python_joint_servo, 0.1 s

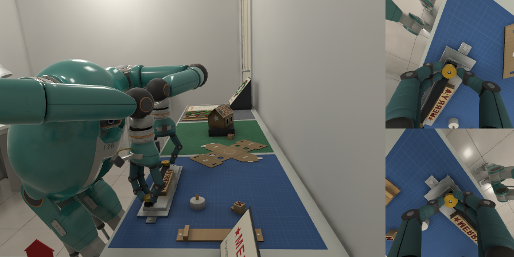R joints 90 92 -67 128 -87 80 86, 402 -290 43, 0 0 -100, -89 46 0, 15, tips 0 -17 145, 12 14 145, -12 17 146. L joints 114 29 -77 109 -91 87 138, 364 -67 43, 1 0 -100, 83 55 1, 26, tips 0 22 145, 12 -21 147, -12 -21 147. Torso joints 389. Base. Camera 691 -855 379, -27 93 -26, 96 26 -6
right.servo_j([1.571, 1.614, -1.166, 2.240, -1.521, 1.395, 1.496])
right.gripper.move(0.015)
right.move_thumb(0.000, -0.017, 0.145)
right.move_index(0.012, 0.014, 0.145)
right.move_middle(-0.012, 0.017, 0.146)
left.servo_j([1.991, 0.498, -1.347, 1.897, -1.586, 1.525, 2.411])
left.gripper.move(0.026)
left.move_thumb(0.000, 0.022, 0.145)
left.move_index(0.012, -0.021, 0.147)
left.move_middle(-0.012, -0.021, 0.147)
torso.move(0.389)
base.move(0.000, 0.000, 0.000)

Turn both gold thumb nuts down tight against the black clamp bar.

right.servo_j([1.572, 1.610, -1.165, 2.239, -1.523, 1.394, 1.498])
right.gripper.move(0.001)
right.move_thumb(0.000, 0.009, 0.131)
right.move_index(0.012, -0.007, 0.136)
right.move_middle(-0.012, -0.008, 0.134)
left.servo_j([1.990, 0.499, -1.347, 1.897, -1.586, 1.525, 2.409])
left.gripper.move(0.017)
left.move_thumb(0.000, 0.017, 0.145)
left.move_index(0.012, -0.015, 0.147)
left.move_middle(-0.012, -0.016, 0.147)
